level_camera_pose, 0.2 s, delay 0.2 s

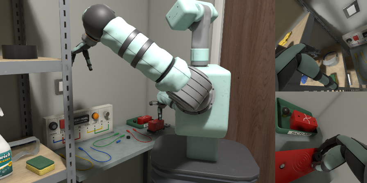R 161 466 1506, 1 100 0, 7 0 100, 31, tips 12 17 104, 18 61 105, 4 61 105. L -244 84 961, 0 100 0, 98 0 -22, 81, tips 13 10 103, 18 -89 104, 3 -90 105. Base. Camera 564, 0 18 98, 100 -2 0
R540616627501600500507500600031t500500500i500500500m500500500 L439521490500600500598500478081t500500500i500500500m500500500 B500500500

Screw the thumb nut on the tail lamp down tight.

R540616627500600500507500600018t501506500i500494500m500494500 L438521490500600500598500478081
